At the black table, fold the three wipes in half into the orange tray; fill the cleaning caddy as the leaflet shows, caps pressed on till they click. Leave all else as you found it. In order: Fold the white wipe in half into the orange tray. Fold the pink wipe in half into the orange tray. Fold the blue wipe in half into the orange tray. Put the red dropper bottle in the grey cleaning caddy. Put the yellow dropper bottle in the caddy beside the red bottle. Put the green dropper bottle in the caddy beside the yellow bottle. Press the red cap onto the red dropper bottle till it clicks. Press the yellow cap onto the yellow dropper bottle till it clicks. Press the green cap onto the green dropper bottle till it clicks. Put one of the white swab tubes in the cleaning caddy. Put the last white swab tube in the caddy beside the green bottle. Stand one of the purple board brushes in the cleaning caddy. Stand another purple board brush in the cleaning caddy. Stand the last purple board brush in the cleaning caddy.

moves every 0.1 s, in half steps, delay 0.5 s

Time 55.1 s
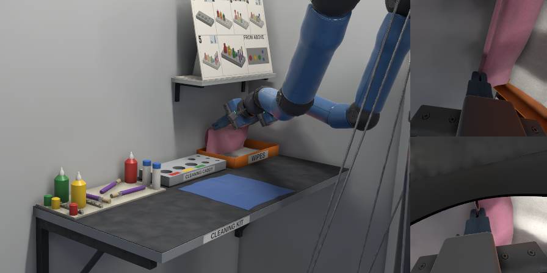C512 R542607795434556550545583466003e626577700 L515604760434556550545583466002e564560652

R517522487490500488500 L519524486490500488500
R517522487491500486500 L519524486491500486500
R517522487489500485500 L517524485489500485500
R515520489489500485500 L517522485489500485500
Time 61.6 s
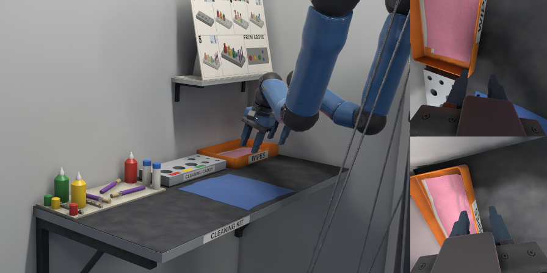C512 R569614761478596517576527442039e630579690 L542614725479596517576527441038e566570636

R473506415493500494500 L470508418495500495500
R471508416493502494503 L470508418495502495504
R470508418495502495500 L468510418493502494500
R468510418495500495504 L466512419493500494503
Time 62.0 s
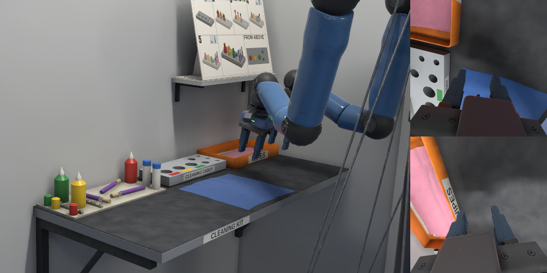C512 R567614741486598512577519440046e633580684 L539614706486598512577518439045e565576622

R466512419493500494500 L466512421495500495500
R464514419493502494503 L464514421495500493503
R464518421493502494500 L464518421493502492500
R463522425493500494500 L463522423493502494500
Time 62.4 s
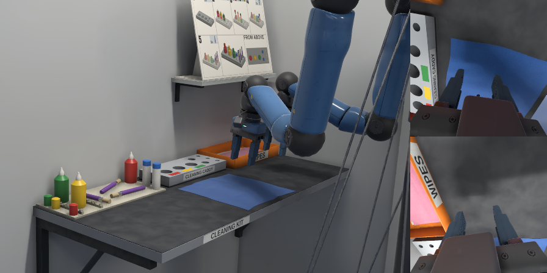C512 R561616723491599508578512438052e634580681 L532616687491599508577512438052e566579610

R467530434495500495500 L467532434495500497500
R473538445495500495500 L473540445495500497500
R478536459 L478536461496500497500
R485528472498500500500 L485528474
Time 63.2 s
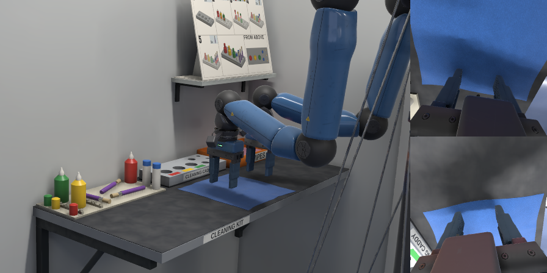C512 R546626690500600501578500437059e624579680 L517627656500600501577500436058e570580597

hold
hold
R500506500 L500506500
R500512500 L502512500
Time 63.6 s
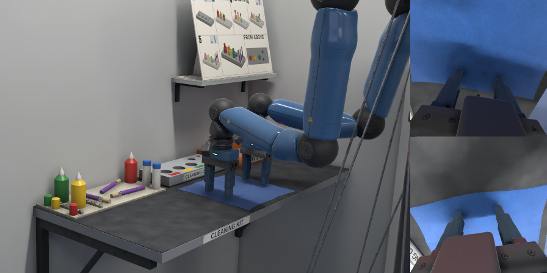C512 R544629688500600500578500437059e624579679 L516630653501600500577500436058e571580596

R500510500 L502510500
hold
R500500500498502500500
hold
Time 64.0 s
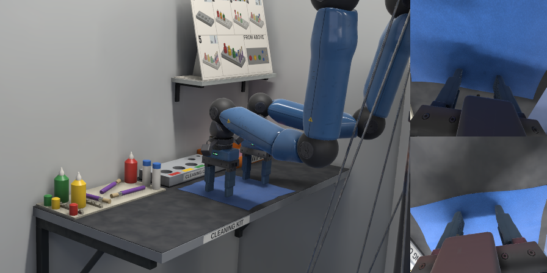C512 R544630688500600500578500437059e624579679 L516630653500600500577500436058e571580596

R500498500500500500500
R502500500
R502504500 L500502500
R500506500 L500504500
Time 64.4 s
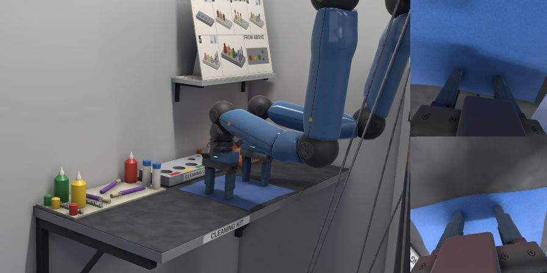C512 R544631688500600499577500436059e624579680 L516631653500600500577500436058e571580596

R500506500 L500504500
R500508500 L500506500
L500506500500500500500
hold
hold
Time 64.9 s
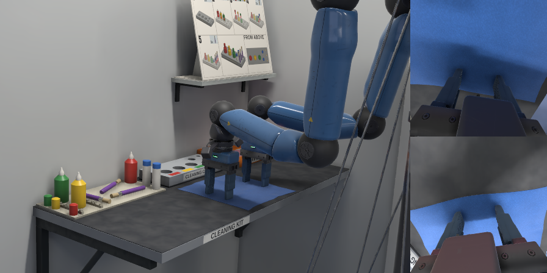C512 R545632688500600499577500436058e624579680 L516632653500600500577500436058e571580596

hold
hold
R500506500500500498490 L500506500500500500490
hold
R500506500498500500500
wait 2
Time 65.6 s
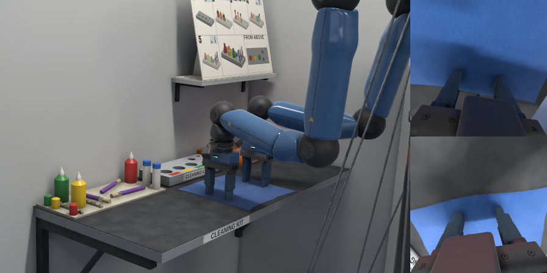C512 R545632688500600500577500436059e624579680 L516632653500600500577500436058e571580596

R500508500
R500508500500500500490 L500504500500500500490
L500506500
R502508500498500498497 L500506500500500500497
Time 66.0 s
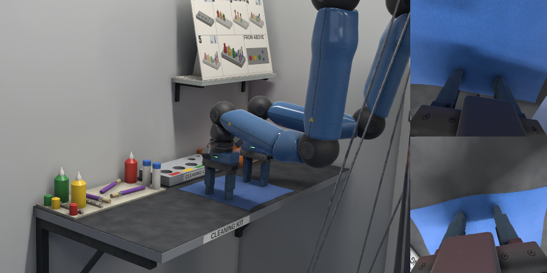C512 R544632688500600500577500436049e624579680 L516632653500600500577500436049e571581596

hold
R502508500500500500490 L498506500500498500490
hold
L500506500500500500500
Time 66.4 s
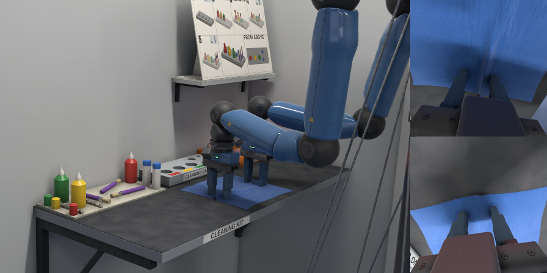C512 R544632688500600500577500436040e624579680 L516632653500600500577500436040e571580596

R502508500498500498497
R502506500498500498490 L500504500500500500490
hold
R502508498500500500497 L500506500500500500497
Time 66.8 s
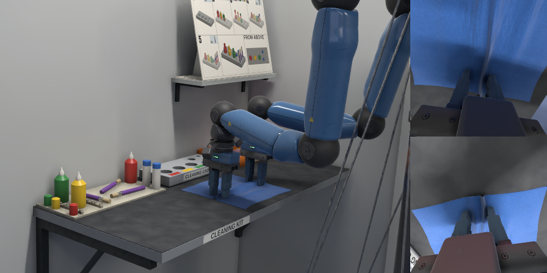C512 R544632688500600500577500436029e624579680 L516632653500600500578500437029e571580596

hold
R502508498500500498491 L500506500500500500492
hold
hold
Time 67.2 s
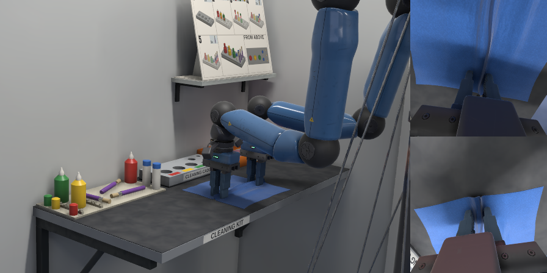C512 R544632688500600500577500436020e623579680 L516632653500600500577500437019e571581596

R500506500498500500500
L500506500498500498495
R500508500500500500495 L500506498498500498495
L500508498
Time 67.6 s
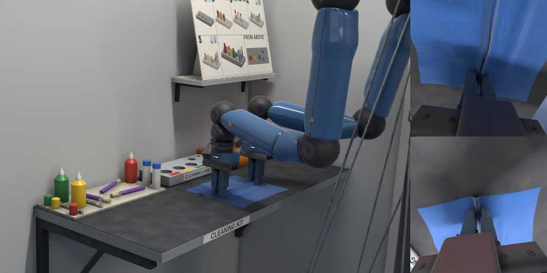C512 R545632688500600500577500436009e623579680 L516632653499600500577501437010e571580596

L500508498500500500500
hold
hold
R502496500 L500496498
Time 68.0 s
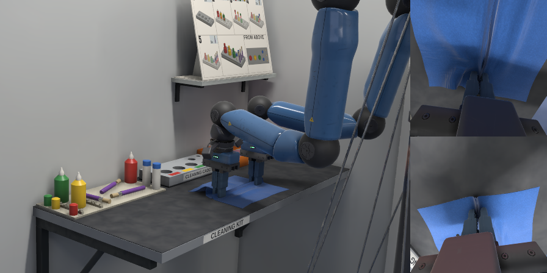C512 R544632688500600500577500436004e623579680 L516632653500600500578500437006e571580596

R502482500 L500482498
R500466500 L500464500498502500500
R500452500 L500452500
R500444500500498500500 L500446500
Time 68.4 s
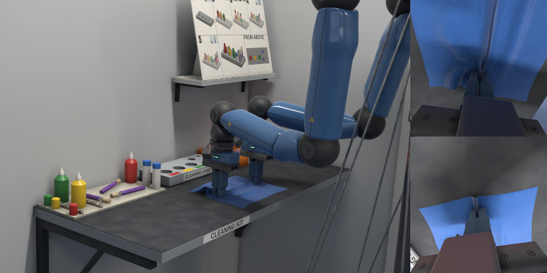C512 R544632688500600500577500436003e623579680 L516632653500600501578501437007e571580596

R500442502502498502500 L500442500502500502500
R499442506507500508500 L499442504507500508500
R498442512512500513500 L500442510509500514500
R499444516513498515500 L501442515513498517500
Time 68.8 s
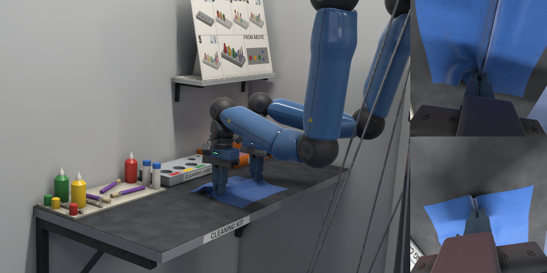C512 R544626688500600500577500436003e623579680 L516626653500600500577500436003e570581597

R500446520513498515500 L502444519513498517500
R502450529515498517500 L504450528515498517500
R504456538516498520500 L507456534516498520500
R511466545515498517500 L513466544515500517500
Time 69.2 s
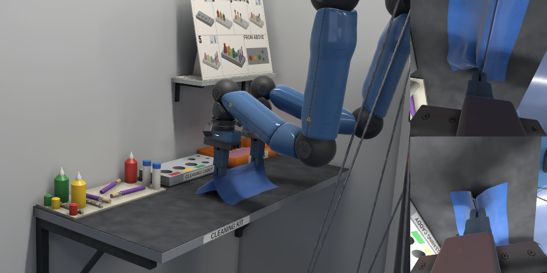C512 R544613689495600503577506437003e623579679 L516613654496600503577506436003e570580597

R516476550511500515500 L518476549512500513500
R519482555510500512500 L522482552508498510500
R521486556508500510500 L521486554508498510500
R521488556509500508500 L523488554508500510500
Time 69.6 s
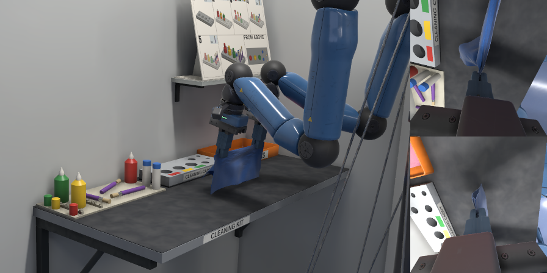C512 R544601694482597514576522440003e627579679 L516601659482597514576523439003e572581595

R521490554509498508500 L523490554506500509500
R523490554506498509500 L523492554507500508500
R523492554506500509500 L523492554507500508500
R523494554509500508500 L523492554507500508500
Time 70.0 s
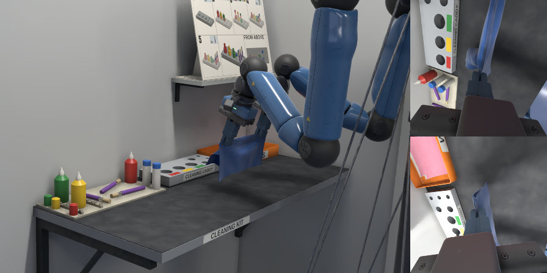C512 R548596706472594521574535442003e634580679 L521596670472593522574536442003e571580597

R523494556509500508500 L523494554507500508500
R521494556507500508500 L523496554509500508500
R521496556507500508500 L523494554508500510500
R521496556508500510500 L523496554506500509500
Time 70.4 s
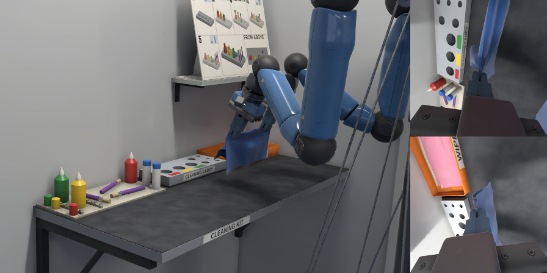C512 R553594718465590525571543445003e639581678 L526594682465590526571543445003e570580602

R521496556508500510500 L521498556507500508500
R521498556508500510500 L521498556509500508500
R521500556508500510500 L521498556508500510500
R521500556507500508500 L521498556506500509500
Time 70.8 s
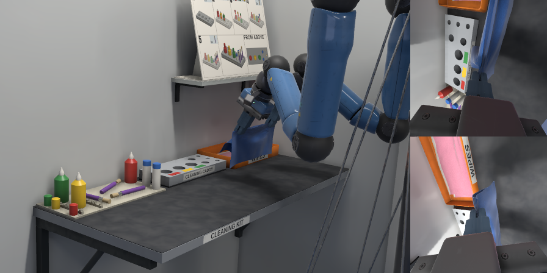C512 R558593731460587530569550448003e642581677 L531593695459586531568551447003e570579608

R519498555507502508500 L521498556507500508500
R519498557508502510500 L519498555509500508500
R519498555508500510500 L519500555509502508500
R518498551507500508500 L518500551507502508500
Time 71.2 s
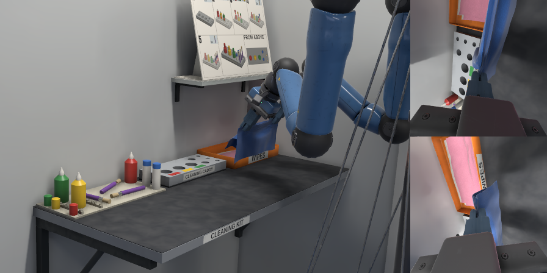C512 R563592743453581534565558451003e643580675 L536592707453581535564558450003e571578615

R517500546507500508500 L517498546507500508500
R515500538505500505500 L515498538505500507500
R510498529503502505500 L511500527503500505500
R505498515 L505500515
